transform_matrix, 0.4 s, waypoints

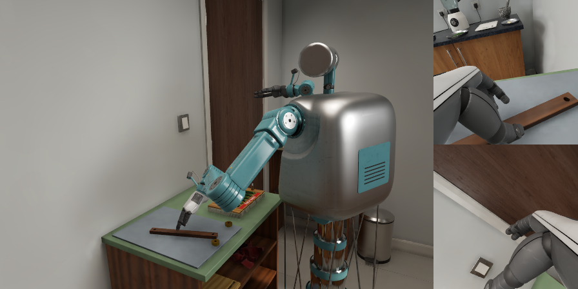R 463 -28 507, 37 93 -3, 90 -37 -23, 96, tips 15 -12 123, 21 106 124, 4 106 125. L 270 525 56, 33 36 -88, 71 -70 -2, 26, tips 15 -18 124, 15 -75 126, 6 -44 74. Base. Camera -719 957 615, 83 -51 -23, -53 -85 -4
right matrix: 0.223 0.900 0.375 0.463 -0.055 -0.372 0.927 -0.028 0.973 -0.227 -0.034 0.507; gripper: 0.096; thumb: 0.015 -0.012 0.123; index: 0.021 0.106 0.124; middle: 0.004 0.106 0.125
left matrix: 0.620 0.713 0.328 0.270 0.618 -0.701 0.356 0.525 0.483 -0.018 -0.875 0.056; gripper: 0.026; thumb: 0.015 -0.018 0.124; index: 0.015 -0.075 0.126; middle: 0.006 -0.044 0.074
base: 0.000 0.000 0.000

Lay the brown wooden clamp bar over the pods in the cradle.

left matrix: 0.609 0.710 0.355 0.266 0.615 -0.705 0.355 0.518 0.502 0.002 -0.865 0.025; gripper: 0.027
